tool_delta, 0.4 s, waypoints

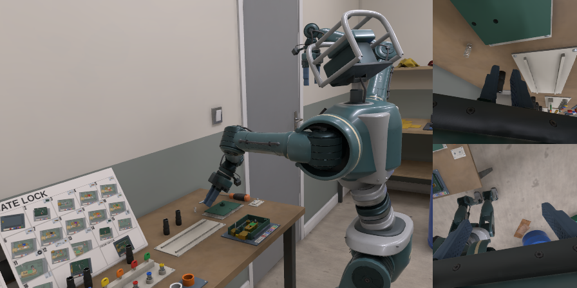R 403 91 1602, 0 100 0, 58 0 82, 110. L -63 536 1403, -56 79 -24, 39 0 -92, 19. Base. Camera 595, -1 21 98, 100 5 0

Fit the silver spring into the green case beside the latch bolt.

R500500501 L491440525552486558500 B499500500
